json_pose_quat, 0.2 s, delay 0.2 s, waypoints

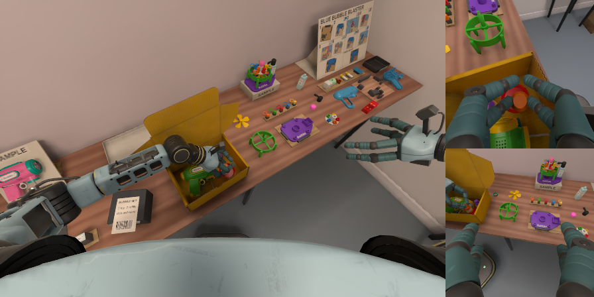R 386 -385 307, 59 49 -64, 64 -77 0, 112, tips 19 -66 131, 19 66 131, -19 66 131, -19 -66 131. L 402 -19 105, 14 -67 -73, -98 -21 1, 4, tips 19 12 129, 19 -8 128, -19 -16 131, -19 17 131. Base. Head 0 60. Camera 119 -2 710, 50 0 -87, 0 -100 0
{"right": {"position": [0.386, -0.385, 0.307], "rotation": [0.144, -0.851, -0.310, -0.399], "gripper": 0.112, "thumb": [0.019, -0.066, 0.131], "index": [0.019, 0.066, 0.131], "middle": [-0.019, 0.066, 0.131], "ring": [-0.019, -0.066, 0.131]}, "left": {"position": [0.402, -0.019, 0.105], "rotation": [0.234, 0.725, -0.583, 0.282], "gripper": 0.004, "thumb": [0.019, 0.012, 0.129], "index": [0.019, -0.008, 0.128], "middle": [-0.019, -0.016, 0.131], "ring": [-0.019, 0.017, 0.131]}, "base": [0.000, 0.000, 0.000], "head": [0.001, 1.045]}

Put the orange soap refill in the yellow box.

{"right": {"position": [0.385, -0.384, 0.308], "rotation": [0.143, -0.850, -0.310, -0.400]}, "left": {"position": [0.414, -0.027, 0.073], "rotation": [0.230, 0.726, -0.583, 0.283], "gripper": 0.000, "thumb": [0.019, 0.004, 0.126], "index": [0.019, 0.003, 0.122], "middle": [-0.019, 0.004, 0.122], "ring": [-0.019, -0.003, 0.122]}, "head": [0.013, 1.041]}
